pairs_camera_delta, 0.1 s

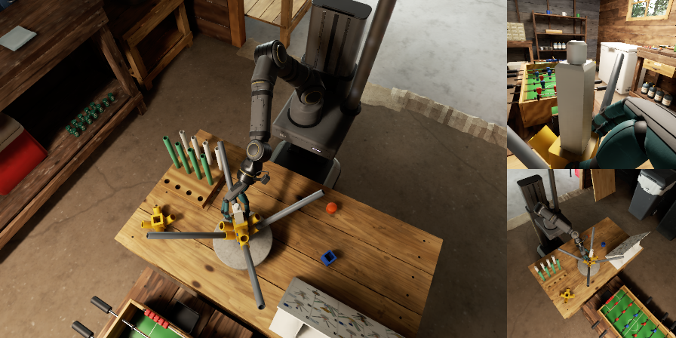R -48 149 1015, 18 93 32, -96 23 -14, 39, tips 14 12 105, 18 65 106, 3 64 107. Base. Camera 1918, -3 -50 -87

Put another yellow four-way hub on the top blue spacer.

position x=+0 y=+0 z=+1 rotation rx=+0.1 ry=+0.1 rz=+0.0 grip=+5 thumb thumb_x=-3 thumb_y=-12 thumb_z=-1 index index_x=+0 index_y=+10 index_z=+0 middle middle_x=+0 middle_y=+8 middle_z=+0 | base forward=+0 left=+0 turn_left=+0.0
